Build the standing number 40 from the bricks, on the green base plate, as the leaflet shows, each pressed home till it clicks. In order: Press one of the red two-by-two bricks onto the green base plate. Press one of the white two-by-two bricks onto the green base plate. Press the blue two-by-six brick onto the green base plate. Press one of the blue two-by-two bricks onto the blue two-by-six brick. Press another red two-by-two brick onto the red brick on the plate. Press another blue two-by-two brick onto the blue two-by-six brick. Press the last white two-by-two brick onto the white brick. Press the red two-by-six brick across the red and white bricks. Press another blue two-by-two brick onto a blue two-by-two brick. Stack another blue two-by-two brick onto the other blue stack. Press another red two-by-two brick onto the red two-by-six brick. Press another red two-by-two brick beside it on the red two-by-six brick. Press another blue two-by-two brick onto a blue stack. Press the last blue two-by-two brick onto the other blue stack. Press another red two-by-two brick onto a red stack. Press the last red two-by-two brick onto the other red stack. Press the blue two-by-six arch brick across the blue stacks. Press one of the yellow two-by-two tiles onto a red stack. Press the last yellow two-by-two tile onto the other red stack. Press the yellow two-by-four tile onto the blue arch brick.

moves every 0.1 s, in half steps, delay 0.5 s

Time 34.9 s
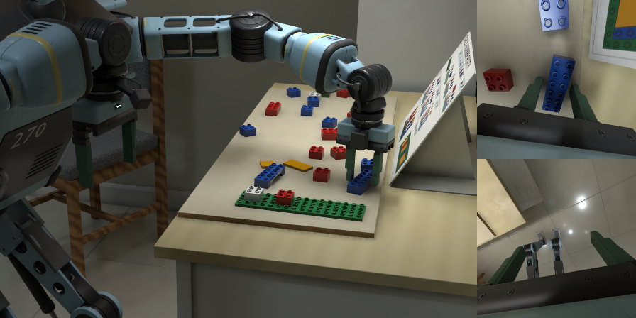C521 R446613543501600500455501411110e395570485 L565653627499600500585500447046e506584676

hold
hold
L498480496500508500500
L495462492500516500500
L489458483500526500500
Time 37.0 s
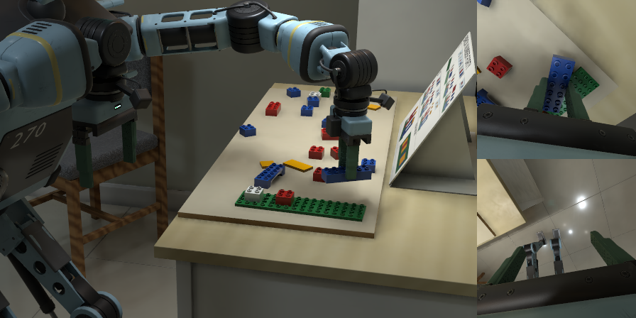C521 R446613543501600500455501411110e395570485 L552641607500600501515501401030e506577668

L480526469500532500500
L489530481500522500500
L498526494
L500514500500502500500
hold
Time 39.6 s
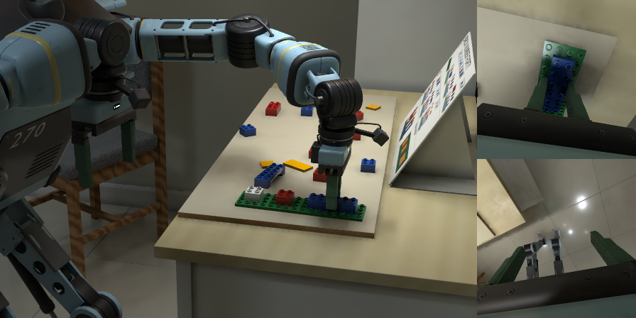C521 R446613543501600500455501411110e395570485 L545652596500600500471500404040e505584661

L495458518500496500500e501468522
L483452549500492500500
L469460582500486500500
L465472601500484502500
L463480605500482502500
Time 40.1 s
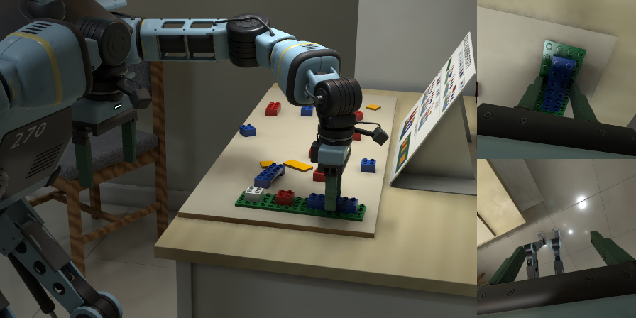C521 R446613543501600500455501411110e395570485 L545649596500600500471500404046e505583662

L461488607500480502500
L461492609500478502500
L461494611500478502500e465498607
L461496609500478502500e457502605
L461498607502476500500e451510602
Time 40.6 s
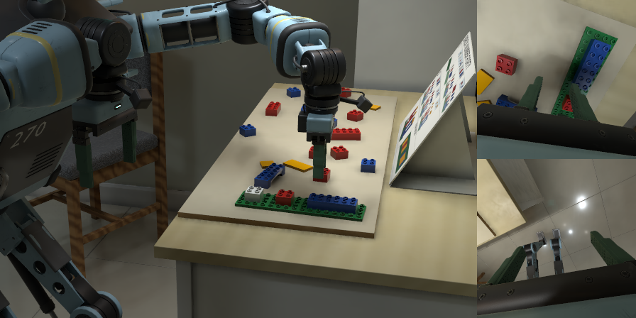C521 R446613544501600501455501411110e395570485 L537640617500600500483500401046e505574687

L463500609502476500500e444512596
L461502609500476502500
L461504607500476502500
L461504607502476502500
L463506607502478502500
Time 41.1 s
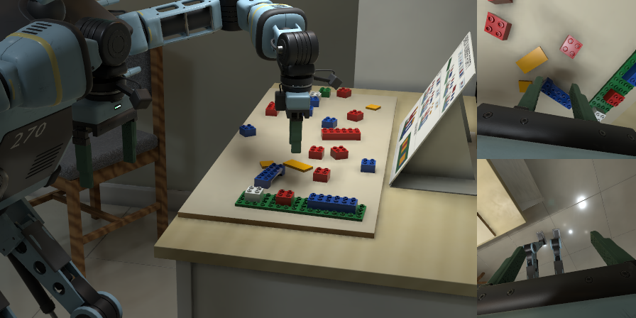C521 R446613543501600501455501411110e395570485 L527638646501600500504500400046e494575716

L463508607500478500500
L463510607500478500500
L463512605502482502500
L465514601502484502500e412548538
L470518586500486500500
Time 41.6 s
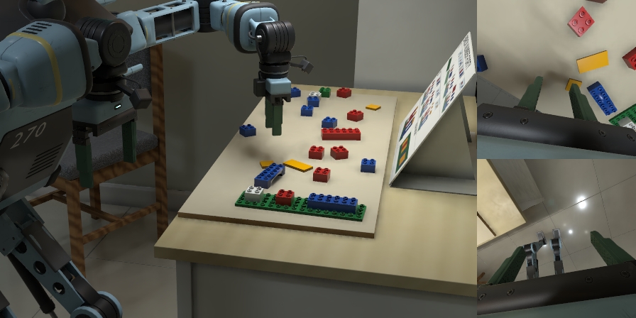C521 R446613543501600501455501411110e395570485 L517639676500600500526500403046e475583740

L475520570500490500500
L481520551502492500500e457504511
L488518533
L495512514
hold
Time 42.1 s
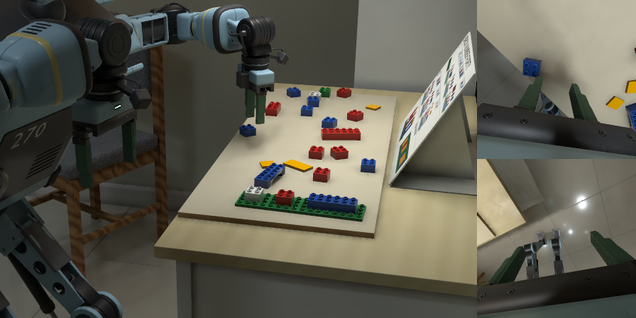C521 R446613543501600501455501411110e395570485 L508642703500600499542499409046e450596753

hold
hold
L502520500500500502500
L504536502500502504500
L502534502
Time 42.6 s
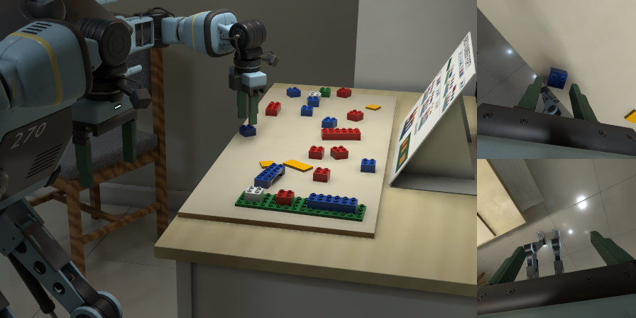C521 R446613543501600500455501411110e395570485 L505646711500600500545500411046e442597755

L502520500500502500500
L500510500
hold
hold
L500500500498500500460
L500500498498500500460
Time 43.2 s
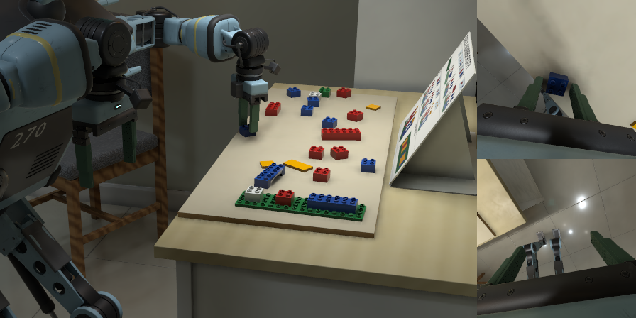C521 R446613543501600500455501411110e395570485 L506652711498600500544501410046e443596755

L500498500500500500461
hold
L500500500
hold
hold
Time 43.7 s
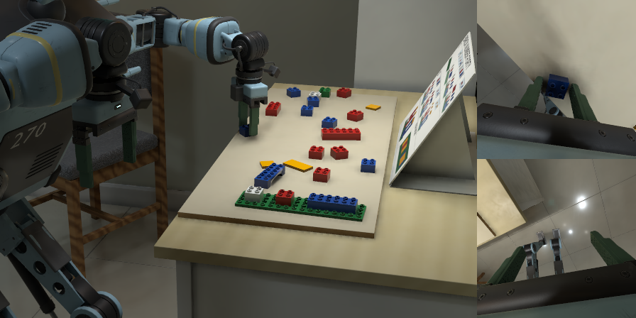C521 R446613543501600500455501411110e395570485 L506653711499600500544500410032e443596755

hold
L503478492500502500500
L506458478500504500500
L516452445500508500500
L524458416500514500500
L529468400500518500500
L529476396500518500500
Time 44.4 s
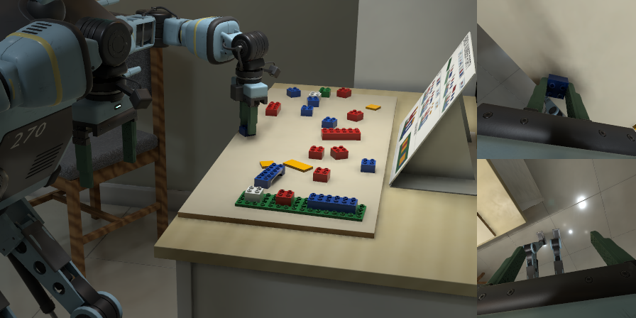C521 R446613543501600500455501411110e395570485 L506652711498600500544501410030e444596755

L531482394500520500500
L531484392498522500500
L531486392498522500500e583460430
L531490394498522500500e579460424
L533492394500524498500e576464415
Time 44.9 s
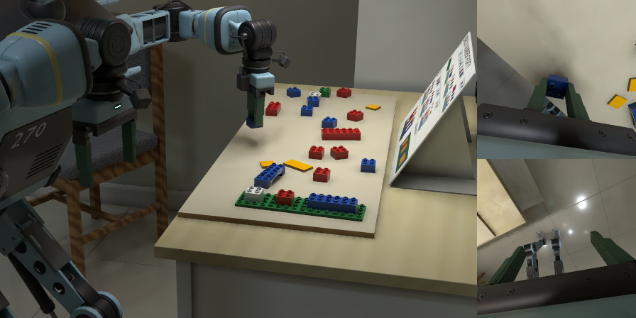C521 R446613543501600500455501411110e395570485 L511641691499600501533501406030e463589748

L531494394500524498500e568474413
L531492392498522500500e562478408
L531496392498522500500e556480402
L531498392500524498500
L531500394500524498500
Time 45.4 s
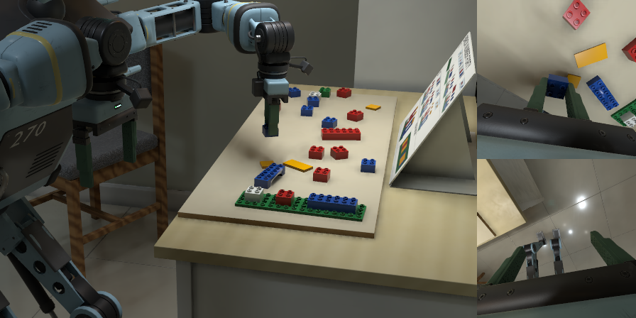C521 R446613543501600500455501411110e395570485 L519638662498600501513501401030e487579728

L531502394500520500500
L531504394498518500500
L531508396498518498500
L529510402500516498500
L525514420500512498500e506506411
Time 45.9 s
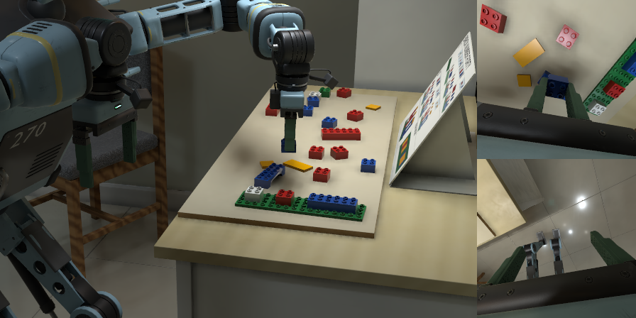C521 R446613543501600500455501411110e395570485 L527637633499600501491501400030e501574701

L518520439500510498500
L512522465
L505524488
L502516500
hold
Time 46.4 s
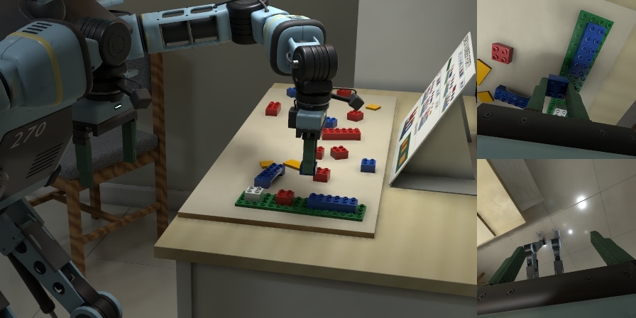C521 R446613543501600500455501411110e395570485 L535639605498600501474501403030e506576673

hold
L502504500
L502510500498502500500
L500512500
L500508500
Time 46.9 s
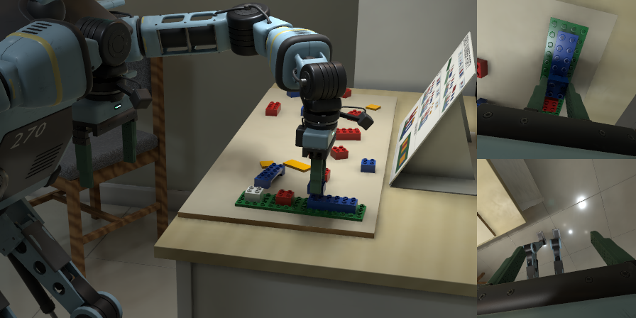C521 R446613543501600500455501411110e395570485 L537644598499600501471501404030e506579667

L498504500
L496504500
L498510502
L500516500
L500520500
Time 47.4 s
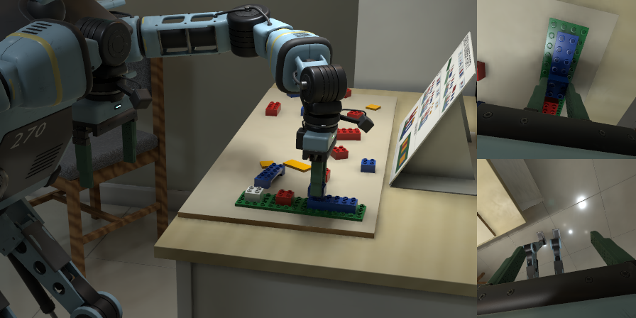C521 R446613543501600500455501411110e395570485 L537645598499600500470500404030e506580668

L500522500
hold
hold
L500510500
L500502500500500500516
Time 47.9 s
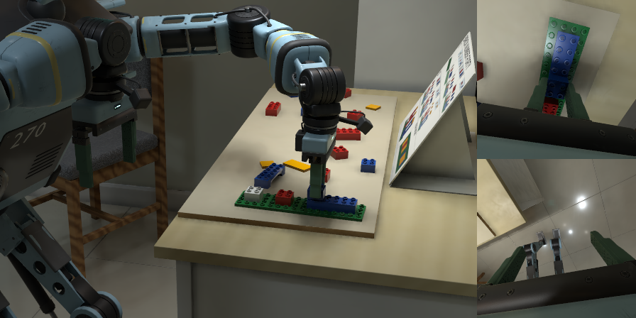C521 R446613544501600500455501411110e395570485 L537646598499600500471500404030e506580668

L500500500
hold
L500496500
L500494500
L500478504
L503460512
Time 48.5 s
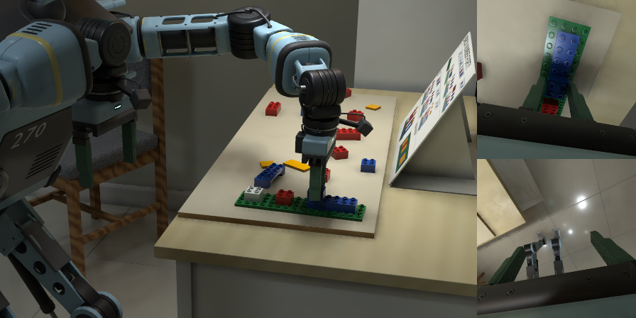C521 R446613543501600500455501411110e395570485 L537647598499600500471500404046e506580668

L509454541500502500500
L513462573500504500500
L516480593500506500500e494484585
L517498599500506500500
L517512597500506500500
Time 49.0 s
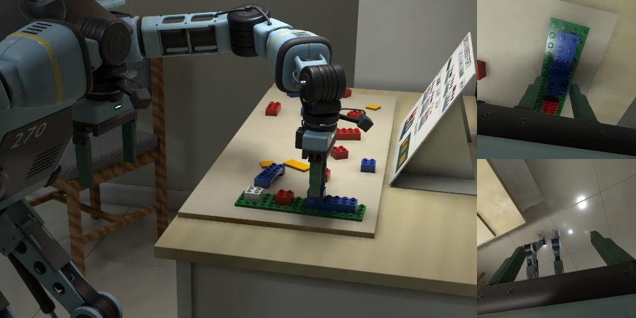C521 R446613543501600500455501411110e395570485 L537642599499600500471500404046e506578669

L516520593500506500500
L515526577
L510530559502502500500
L507530538502502500500
L503526520
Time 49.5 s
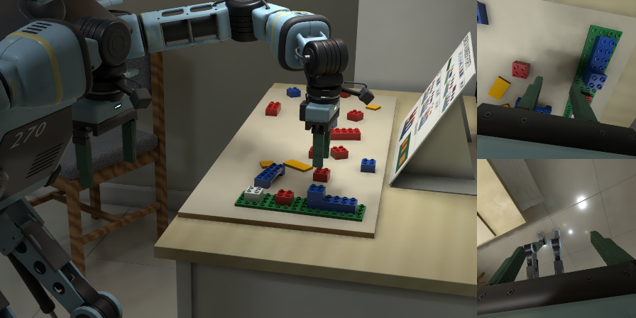C521 R446613543501600501455501411110e395570485 L542638623500600500466500406046e504576690

L503516508
hold
hold
hold
L498520498500498502500
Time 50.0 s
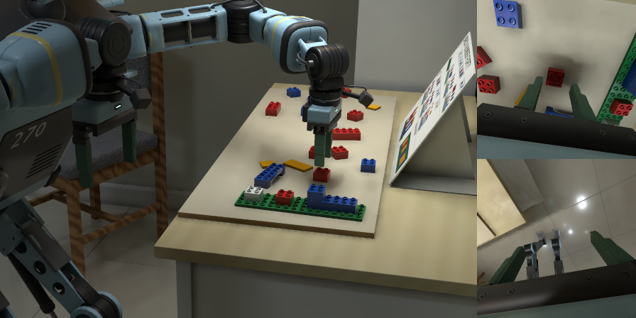C521 R446613543501600500455501411110e395570485 L544645637500600500464500407046e502580701

L498536498500496502500
L500534498e503506492
L500522498
hold
hold
hold
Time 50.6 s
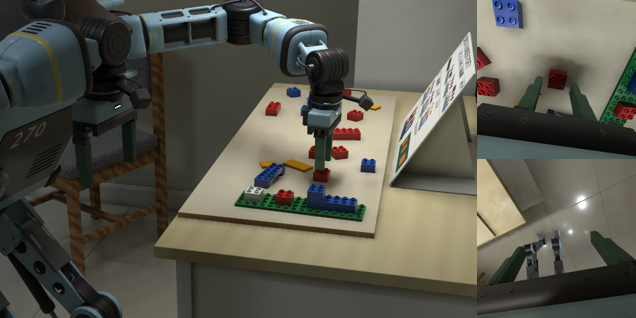C521 R446613543501600500455501411110e395570485 L544649637499600500465500406046e502582700

L500500500500500500460
L500500500500500500460
L500500500500500500460
L500500500500500500469
hold
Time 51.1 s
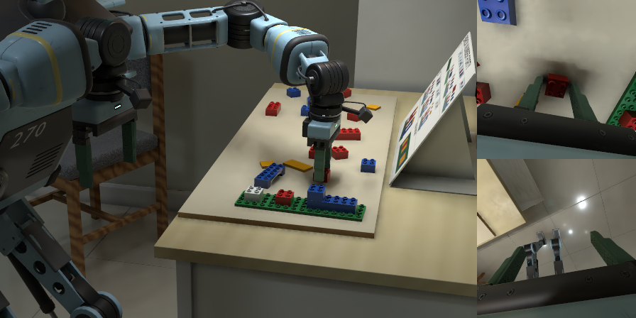C521 R446613543501600500455501411110e395570485 L544653637499600500465500406046e502582700

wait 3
L500482498
L495460492500498500500
L482446475
L469444454500498500500
L460452437
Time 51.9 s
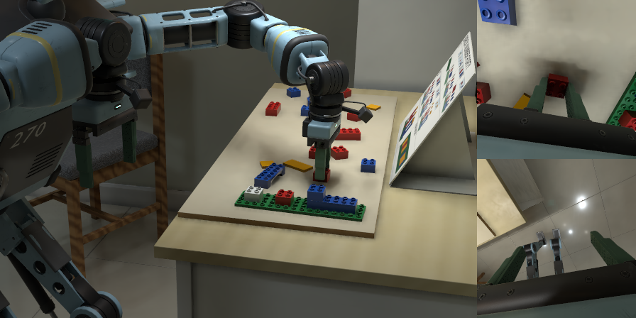C521 R446613543501600500455501411110e395570485 L544653637499600500465500406030e502582700

L453464425500496502500
L449478421e508478447
L448488419500496500500
L451498425
L455508433500498500500
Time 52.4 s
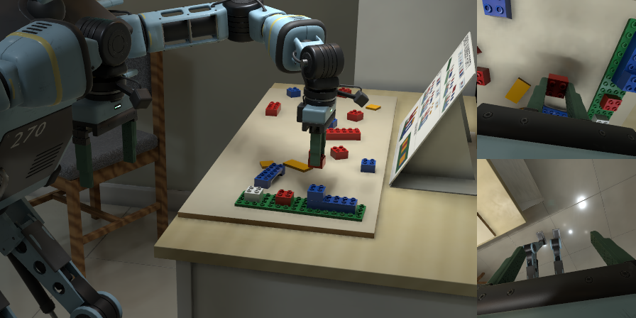C521 R446613543501600500455501411110e395570485 L538640628500600500467500406030e503577696

L466518448
L478526465500498500500
L489528483
L498524494
L500514500498500500500
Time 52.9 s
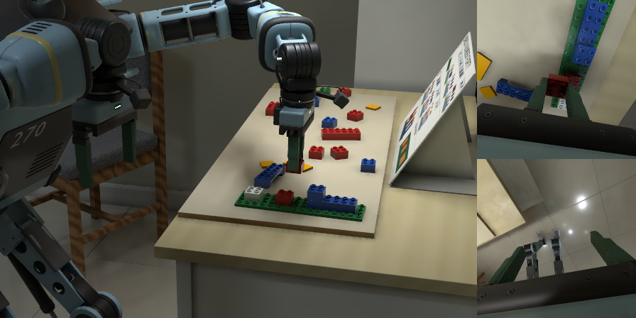C521 R446613543501600500455501411110e395569485 L525637607499600501470500405030e505574681

L500504500
hold
hold
L500504500
L502510500
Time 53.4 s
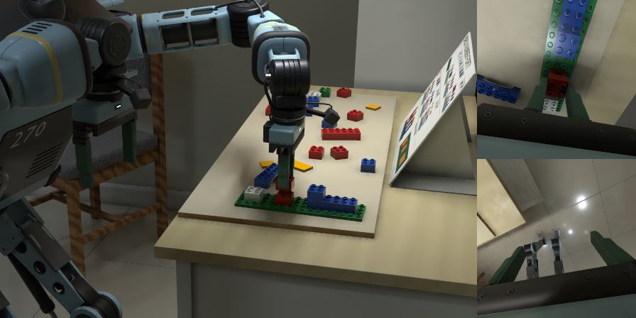C521 R446613543501600500455501411110e395569485 L522643603499600500471500404030e506577677

L502512500502500500500
L500508500
L496504500
L494506502
L498512502
L500516500
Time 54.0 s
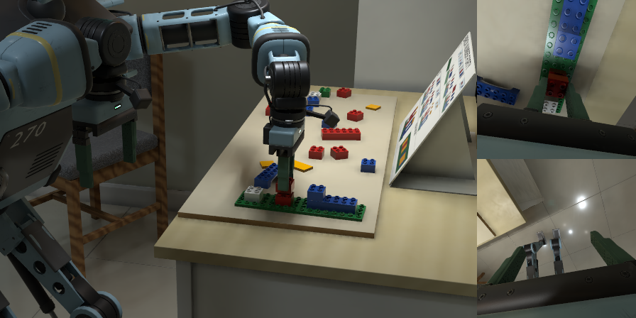C521 R446613543501600500455501411110e395569485 L522645603499600500471500404030e506577677

L500520500
L500520500
hold
hold
L500510500
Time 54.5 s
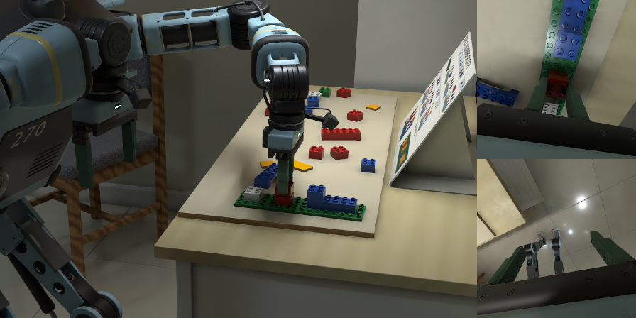C521 R446613543501600500455501411110e395569485 L521646603500600501471500404030e506578677

L500502500500500500516
L500500500
hold
hold
L500494500
L504476504
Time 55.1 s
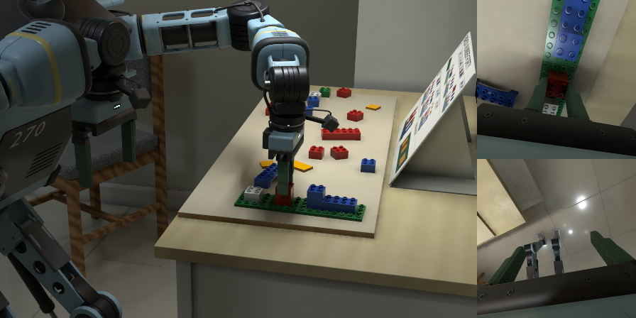C521 R446613543501600500455501411110e395570485 L521646603499600501471500404030e506578677

Re500502500 L513458513e497474510
L536458536500498500500
L562466560
L577478573500498500500
L579490577500496500500
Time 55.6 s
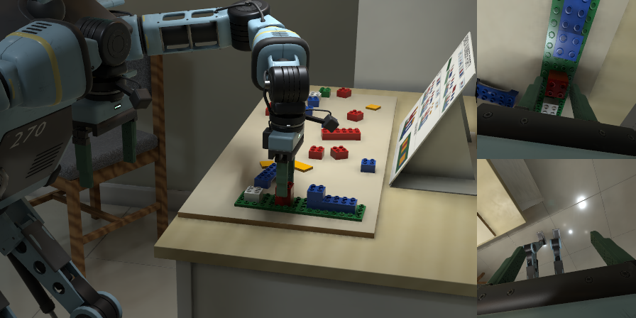C521 R446613543501600500455501411110e395569485 L521645603499600501471501404046e506577677

L579500577500496500500
L580504579500496500500e496506528
L580508579e497506520
L579510577500496498500e501510512
L575518575e500516506
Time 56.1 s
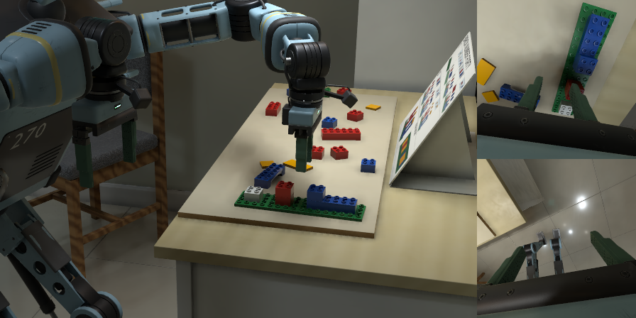C521 R446613543501600500455501411110e395570486 L536636616499600500472500404046e505575687

L571520569502496498500
L562522560
L549524547
L534524532
L521524519
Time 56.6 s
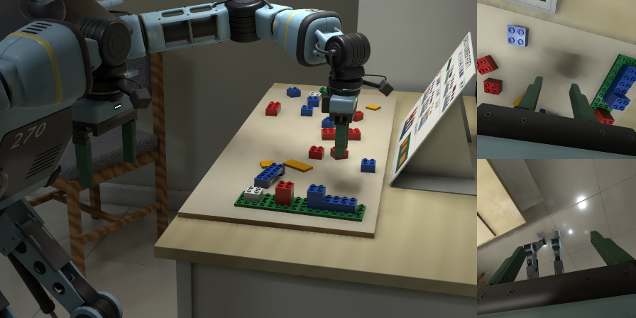C521 R446613543501600500455501411110e395570485 L557638637499600500476500403046e504578692

L511514507
hold
hold
L500500500500498500500
hold
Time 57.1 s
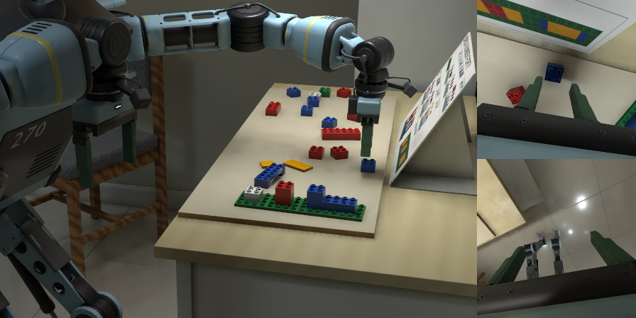C521 R446613543501600500455501411110e395569485 L571645650499600500477500403046e505583689

L500504500
L500520500498500500500
L500534498
L500534500
L502522498
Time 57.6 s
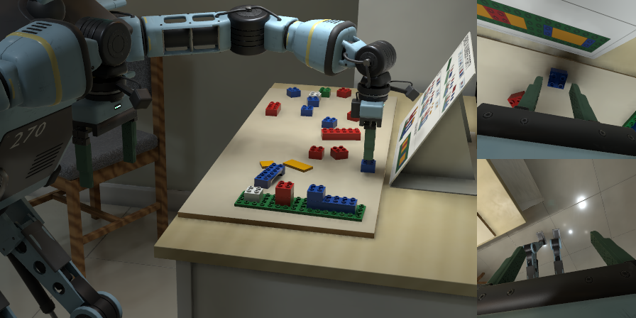C521 R446613543501600500455501411110e395569485 L572646650500600500478500403046e505583688

hold
L498502500
hold
L500500500500500500460
L500500500500500500460
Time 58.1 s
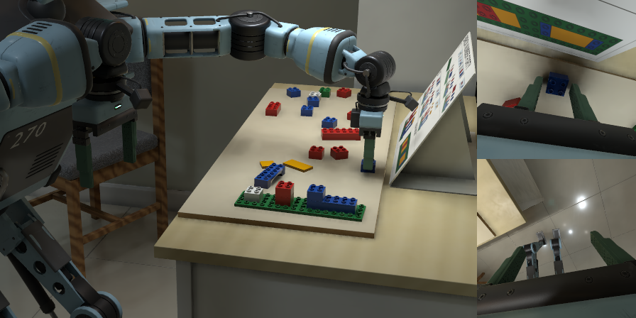C521 R446613543501600500455501411110e395569485 L572652650499600500478499403046e505587688

L500500500500500502460
L500500502500500500469
L500500500500500500500
L500500500
hold
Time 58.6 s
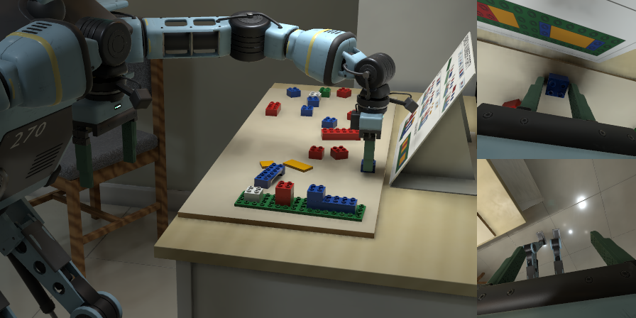C521 R446613543501600500455501411110e395569485 L572653650500600499478499403031e505587688

hold
L498480494
L495458486
L487444461500502500500
L477446433
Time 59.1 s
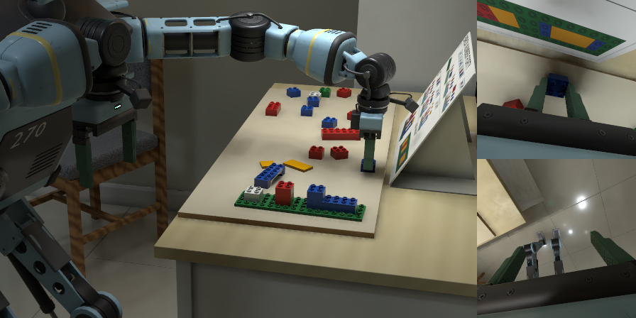C521 R446613543501600500455501411110e395569485 L572653650499600500478499403030e505587688

L472458412500504500500
L467470404500504500500
L467478402500504500500e502482446
L467484402500504500500e502486438
L465492400500504500500e500492434
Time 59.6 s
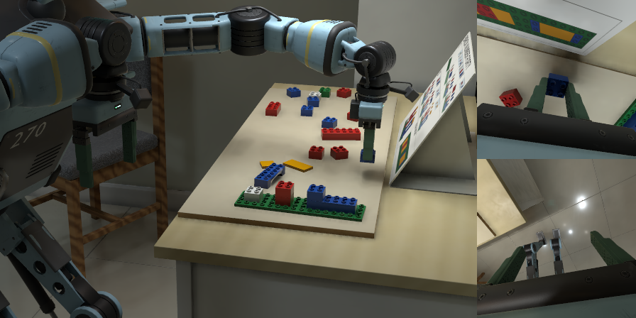C521 R446613544501600500455501411110e395569485 L569642642499600500477499403030e506582685

L465496402500504500500
L467502404500504500500
L470510412
L475518430500502500500
L483524449
